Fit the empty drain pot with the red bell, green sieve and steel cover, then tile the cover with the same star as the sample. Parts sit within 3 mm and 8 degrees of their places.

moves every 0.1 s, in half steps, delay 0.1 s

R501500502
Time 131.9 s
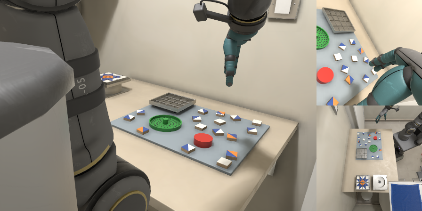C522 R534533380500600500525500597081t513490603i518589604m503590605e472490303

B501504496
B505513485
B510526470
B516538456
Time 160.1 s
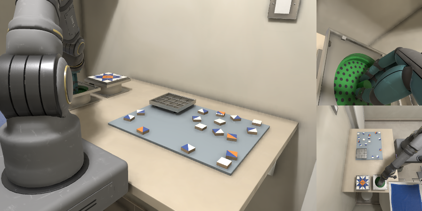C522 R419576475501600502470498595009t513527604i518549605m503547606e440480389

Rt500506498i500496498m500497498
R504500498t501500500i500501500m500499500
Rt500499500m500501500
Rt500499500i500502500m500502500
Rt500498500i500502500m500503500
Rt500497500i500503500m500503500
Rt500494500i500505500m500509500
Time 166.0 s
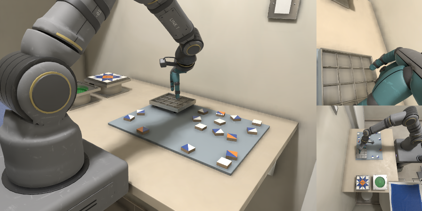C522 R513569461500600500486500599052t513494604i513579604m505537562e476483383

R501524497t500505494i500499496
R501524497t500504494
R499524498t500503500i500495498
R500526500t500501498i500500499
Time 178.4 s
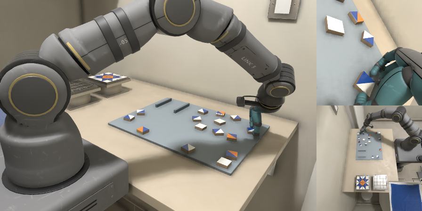C522 R569585418500600500519500598021t514516591i514563591m505537562e501501370

hold
Rt500503499i500497500
Rt501505499i501492500
Rt500505500i501490501
Ri500495500
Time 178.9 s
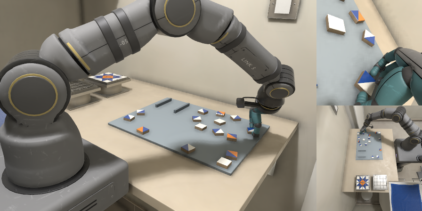C522 R569585418500600500519500598018t514518590i514560591m505537562e501501370

Rt500501500i500498500
Rt500500499i501499498
Rt500502499i501496498m500500498
Rt500504498i501494497m500500497
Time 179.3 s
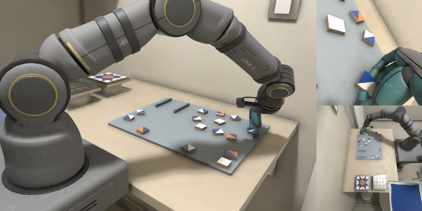C522 R569585418500600500519500598014t514520590i515556591m505537562e501501370

hold
Rt501505498i501493498m500500497
Rm500500497
hold
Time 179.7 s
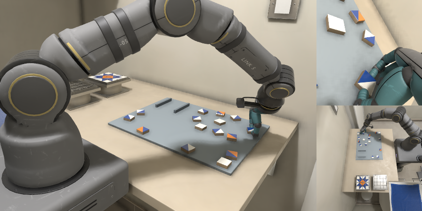C522 R569585418500600500519500598012t515521590i515556591m505537559e501501370

Rt500504498m500500497
hold
hold
R500486500t499504498m500500498
R494474502
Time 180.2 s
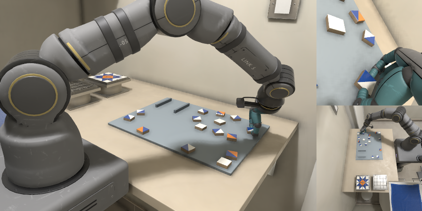C522 R569585418500600500519500598012t515522590i515556592m505537555e501501370

R476458510500504500500
R452450520500506500500m500501499
R423450533500508500500e439428510
R399454543500510500500
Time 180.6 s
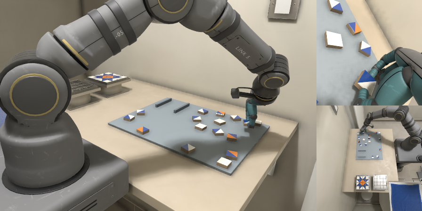C522 R564578420500600500521500598012t514522590i515556592m505537553e498496370

R383462547500512500500
R376468550498512501500
R373474549499512503500
R372476552499512503500
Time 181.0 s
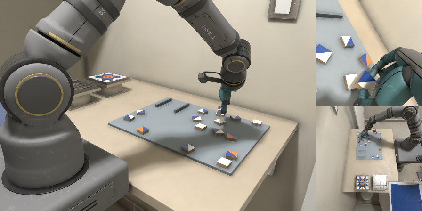C522 R545572428501600500528500596013t514522590i515556592m505538553e485483371

R371480550501512502500
R371482550500512500500
R369484549500512500500
R369486549500512500500
